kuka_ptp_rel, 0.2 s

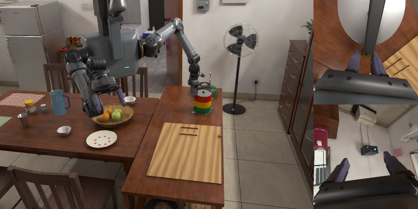R joints 49 -3 3 103 -16 -101 13, 674 -225 621, 78 0 -62, 0 100 0, 94. L joints 60 126 -126 103 -28 6 -34, -32 650 187, 1 0 -100, 99 -13 1, 31. Torso joints 562. Base. Camera 1670 -490 1144, -80 38 -46, 44 90 -3

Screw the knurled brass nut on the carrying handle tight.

R: PTP_REL {A1 -0.17, A2 0.00, A3 0.03, A4 0.14, A5 -0.02, A6 0.00, A7 -0.03}
L: PTP_REL {A1 5.73, A2 2.04, A3 -0.17, A4 -0.20, A5 -5.31, A6 -1.88, A7 22.22}
